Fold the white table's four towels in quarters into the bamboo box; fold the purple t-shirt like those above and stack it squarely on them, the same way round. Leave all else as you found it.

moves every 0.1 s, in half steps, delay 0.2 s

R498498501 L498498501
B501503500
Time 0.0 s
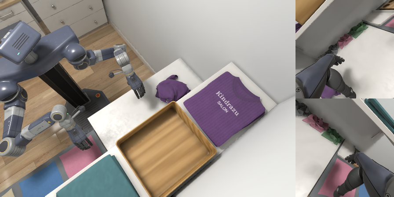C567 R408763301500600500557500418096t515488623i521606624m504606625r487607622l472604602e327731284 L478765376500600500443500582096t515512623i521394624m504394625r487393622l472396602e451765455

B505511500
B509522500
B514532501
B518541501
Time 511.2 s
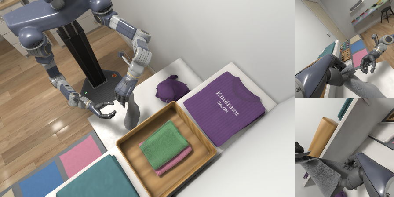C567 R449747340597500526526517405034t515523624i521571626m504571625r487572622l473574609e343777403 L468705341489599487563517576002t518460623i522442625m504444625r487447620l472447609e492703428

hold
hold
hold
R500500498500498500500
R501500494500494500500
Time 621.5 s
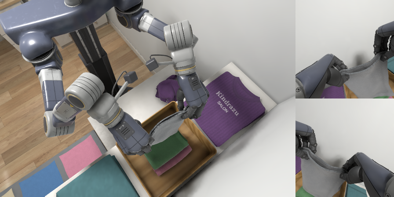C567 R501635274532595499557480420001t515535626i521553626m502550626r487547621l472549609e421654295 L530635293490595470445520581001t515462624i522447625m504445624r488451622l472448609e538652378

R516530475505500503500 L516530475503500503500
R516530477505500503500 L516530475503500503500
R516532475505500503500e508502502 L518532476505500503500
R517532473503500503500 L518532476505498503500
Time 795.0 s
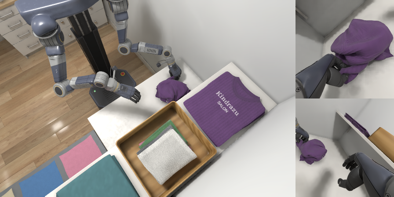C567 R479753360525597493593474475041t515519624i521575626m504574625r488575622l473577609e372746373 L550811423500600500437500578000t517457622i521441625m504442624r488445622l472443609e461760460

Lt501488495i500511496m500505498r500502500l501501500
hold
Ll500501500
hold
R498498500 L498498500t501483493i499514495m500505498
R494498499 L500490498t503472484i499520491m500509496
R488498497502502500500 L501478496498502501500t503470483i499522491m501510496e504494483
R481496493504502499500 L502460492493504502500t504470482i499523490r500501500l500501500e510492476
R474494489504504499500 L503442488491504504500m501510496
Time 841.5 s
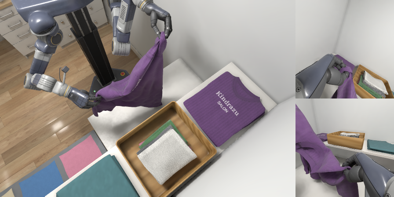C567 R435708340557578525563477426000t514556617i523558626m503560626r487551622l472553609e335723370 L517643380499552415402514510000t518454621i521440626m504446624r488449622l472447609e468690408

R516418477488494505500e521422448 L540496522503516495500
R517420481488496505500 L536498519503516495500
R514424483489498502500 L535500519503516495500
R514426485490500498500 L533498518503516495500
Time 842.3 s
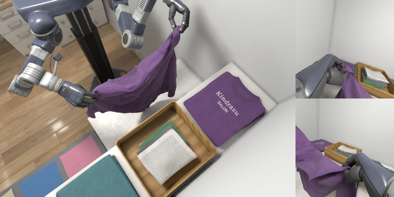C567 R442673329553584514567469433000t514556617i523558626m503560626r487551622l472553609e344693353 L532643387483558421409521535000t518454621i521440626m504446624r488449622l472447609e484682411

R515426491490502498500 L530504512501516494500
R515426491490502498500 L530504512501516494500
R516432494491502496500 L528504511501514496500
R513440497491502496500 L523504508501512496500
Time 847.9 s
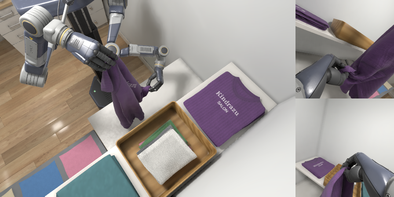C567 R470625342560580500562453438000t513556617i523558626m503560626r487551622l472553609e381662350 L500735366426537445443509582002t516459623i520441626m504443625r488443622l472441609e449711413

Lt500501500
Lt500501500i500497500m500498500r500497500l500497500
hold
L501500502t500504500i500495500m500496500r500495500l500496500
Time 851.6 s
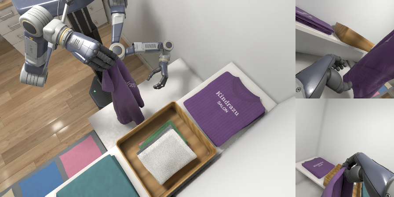C567 R470625342560580500563453438000t513556617i523558626m503560626r487551622l472553609e381662350 L509732375426538444443509582049t515485624i521421625m504421626r487421622l472419610e460711412

L526486529e525582541
L515492522e516578543
L507494514e511538523
Le506512508
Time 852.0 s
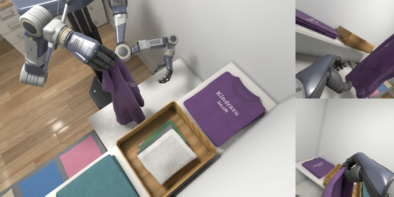C567 R470625342560580500562453437000t513556617i523558626m503560626r487551622l472553609e381662350 L515729382426538445443509582049t515485624i521421625m504421626r487421622l472419610e466723418

hold
hold
hold
hold
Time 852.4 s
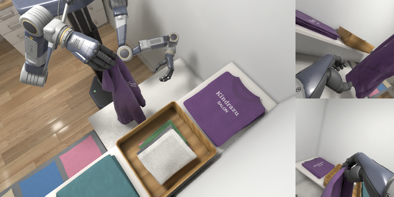C567 R470625342560580500562453438000t513556617i523558626m503560626r487551622l472553609e381662350 L516728383426538445443509582049t515485624i521421625m504421626r487421622l472419610e466724419

L499498504
hold
R499500506
hold
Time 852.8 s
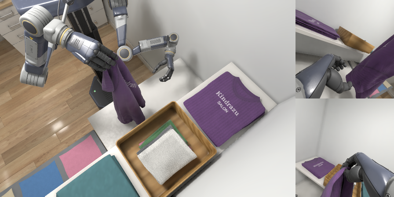C567 R470625342560580500562453438000t513556617i523558626m503560626r487551622l472553609e381662350 L516728383426537445443509582049t515485624i521421625m504421626r487421622l472419610e466724419

hold
hold
hold
hold
hold
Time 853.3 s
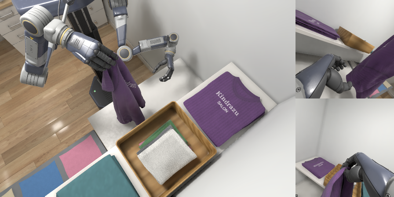C567 R470625342560580500562453437000t513556617i523558626m503560626r487551622l472553609e381663350 L516728383426537445443509582049t515485624i521421625m504421626r487421622l472419610e466724419

hold
hold
hold
hold
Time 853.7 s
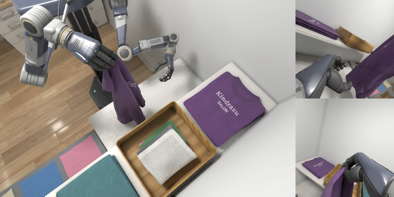C567 R470625342560580500562453438000t513556617i523558626m503560626r487551622l472553609e381662350 L516728383426537445443509582049t515485624i521421625m504421626r487421622l472419610e466724419

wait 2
Le501508506
Le503532523
Le505552540
Le507556547
Le508552549
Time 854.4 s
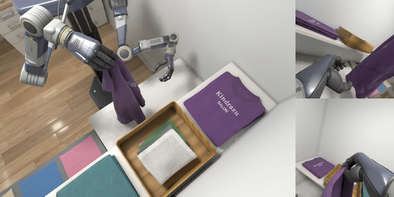C567 R470625342560580500562453438000t513556617i523558626m503560626r487551622l472553609e381662350 L516728383426538445443509582049t515485624i521421625m504421626r487421622l472419610e467727421

Le512548550
Le514542551
L500500502e516538551
Le518534552
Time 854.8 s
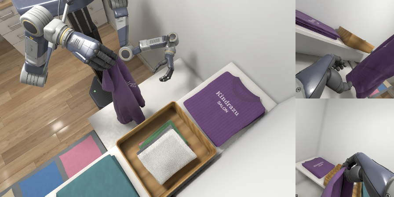C567 R470625342560580500562453438000t513556617i523558626m503560626r487551622l472553609e381662350 L516728383426538445443509582049t515485624i521421625m504421626r487421622l472419610e468739432

Le518530552
Le519526550
Le516518537
hold
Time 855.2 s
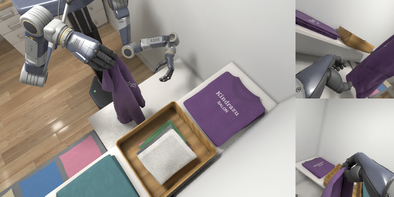C567 R470625342560580500563453438000t513556617i523558626m503560626r487551622l472553609e381662350 L516728383426538445443509582049t515485624i521421625m504421626r487421622l472419610e473748447

hold
L498498501
hold
hold
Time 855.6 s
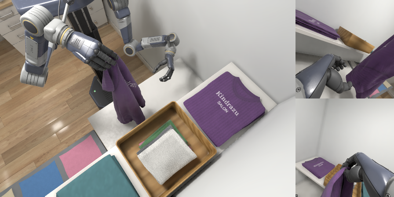C567 R470625342560580500563453438000t513556617i523558626m503560626r487551622l472553609e381662350 L516728383426537445443509582049t515485624i521421625m504421626r487421622l472419610e474749449

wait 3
Re537520499
R497496503e573534504
Re586536511
R501498502e584534517
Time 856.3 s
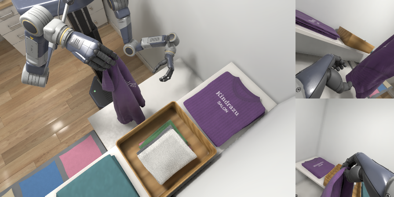C567 R470625342560580500562453438000t513556617i523558626m503560626r487551622l472553609e384664350 L516728383426537445443509582049t515485624i521421625m504421626r487421622l472419610e474749449

Re585528525
Re583522533
Re577512537
Re574508543
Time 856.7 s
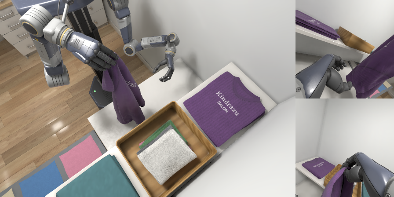C567 R470625342560580500563453438000t513556617i523558626m503560626r487551622l472553609e407672355 L516728383426537445443509582049t515485624i521421625m504421626r487421622l472419610e474749449

Re571504548
R498498501e567498554
Re565490561
Re557486561
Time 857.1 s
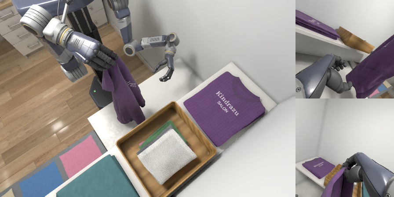C567 R470625342560580500563453438000t513556617i523558626m503560626r487551622l472553609e423673366 L516728383426537445443509582049t515485624i521421625m504421626r487421622l472419610e474749449

Re549482561
Re559472580
R494498499500502500500e564466592
Re585440640
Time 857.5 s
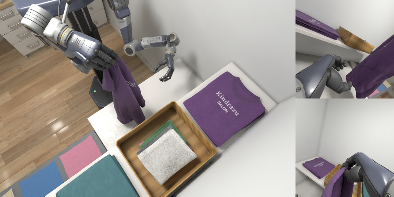C567 R470625343560580500563453438000t513556617i523558626m503560626r487551622l472553609e427671371 L516728383426537445443509582049t515485624i521421625m504421626r487421622l472419610e474749449

R505504512500500502500e548460596 L499498506500498500500
R504500509498504500500e515492532 L498498508500496500500
R501498502500510498500 L495496505500494502500
R502500499503514497500 L491494504498492501500
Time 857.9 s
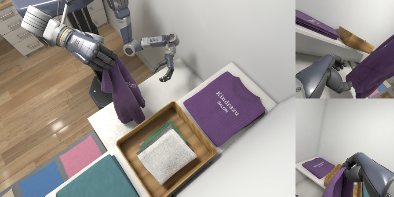C567 R471625343560580500562453437000t513556617i523558626m503560626r487551622l472553609e439664391 L516728384426537444443509581049t515485624i521421625m504421626r487421622l472419610e473749450

R506500501501516494500 L490494508498490501500
R506498508501518494500 L491492512498486501500
R510496511501520494500 L490492514498486501500
R510498509502520492500 L488492514499486504500
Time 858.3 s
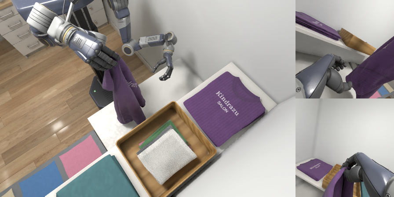C567 R472625342562578494553452430000t514556617i523558626m503560626r487551622l472553609e441667394 L515727384430536438437509577049t515485624i521421625m504421626r487421622l472419610e469752453

R511498505502518492500 L491492512499486504500
R509500504504518493500 L489492512497486503500
R509500504504520493500 L489492512498486501500
R511500507502520492500 L489492512498486501500
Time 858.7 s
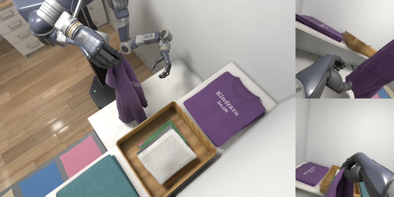C567 R476625344565575486540451422000t514556618i523558626m503560626r487551622l472553609e443671397 L514725387436533430428508569049t515485624i521421625m504421626r487421622l472419610e464754459

R509498506502520492500 L491492512497486503500
R509498506503518495500 L491492512499486504500
R511498507503518495500 L489492512500486502500
R511498505502520492500 L489492512498486501500
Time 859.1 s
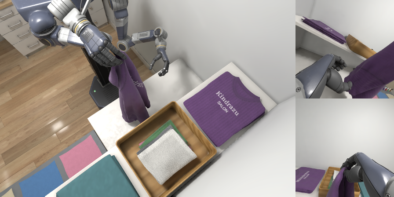C567 R478625344566572479526451417000t514556618i523558626m503560626r487551622l472553609e444675399 L512724389443531424422508562049t515485624i521421625m504421626r487421622l472419610e461756464

R509500504502520492500 L489492512497486503500
R509500504504520493500 L489492512497488503500
R511498505504520493500 L489492512498488501500
R511498507501518494500 L489494510500486502500
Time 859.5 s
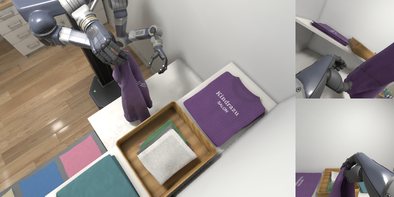C567 R481625345566569470509452413000t514555618i523558626m503560626r487551622l472553609e445678402 L511722391452529417415506552049t515485624i521421625m504421626r487421622l472419610e456758475

R511498507501518494500 L487494509499486504500
R509500504504520493500 L489492512497486503500
R509500504504520493500 L489492512497486503500
R511498507504520493500 L489492512498486501500
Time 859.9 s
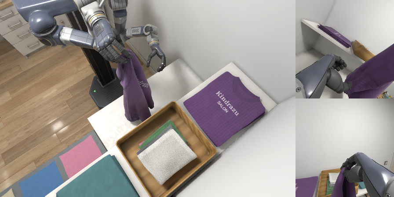C567 R485625345564566461494454411000t514555618i523558626m503560626r487551622l472553609e446680404 L509721393460527412410505543049t515485624i521421625m504421626r487421622l472419610e454758486

R511498507502520492500 L489492512500486502500
R509498504502518492500 L487492509499486504500
R509498504503518495500 L487492509497486503500
R509498504503520495500l500499500 L487492511498486501500
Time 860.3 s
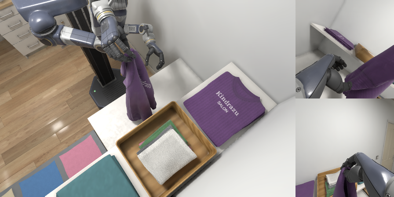C567 R488625346561564453478457412000t514555618i523558626m503560626r487551622l472553609e446680406 L508719395470525408405504532049t515485624i521421625m504421626r487421622l472419610e454757495

R509498504502520492500 L489492512498486501500
R509498504502518492500 L489492510498486501500
R511500505504518493500 L489492510500486502500
R511500505504520493500 L487492509499486504500
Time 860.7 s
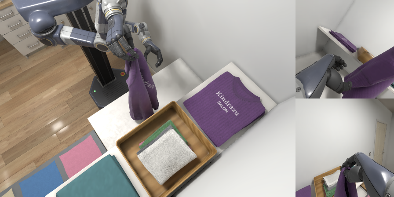C567 R490625346557562447465460415000t514555618i523558626m503560626r487551622l472553609e446678407 L506718397478523405403502523049t515485624i521421625m504421626r487421622l472419610e453755501

R507498504503518495500 L487492509497488503500
R507498504501514494500 L490492508498490501500
R503498503501512494500 L492494506500492500500
R500498502 L493498504500496500500
